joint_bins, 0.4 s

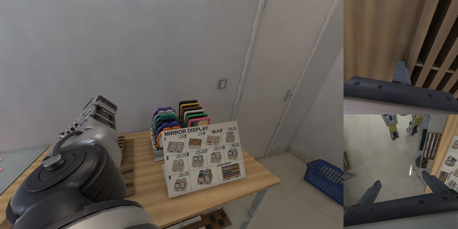R joints 126 37 -90 113 -54 98 -101, 323 -109 405, 0 0 -100, 0 100 0, 110. L joints 100 77 123 63 64 55 31, -44 703 39, 0 -2 -100, 31 95 -2, 0. Torso joints 477. Base. Head 55 25. Camera 92 74 564, 52 74 -42, 82 -57 0

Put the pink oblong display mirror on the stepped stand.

128 128 128 128 128 128 128 255 117 150 168 79 75 132 171 0 128 128 128 128 128 128
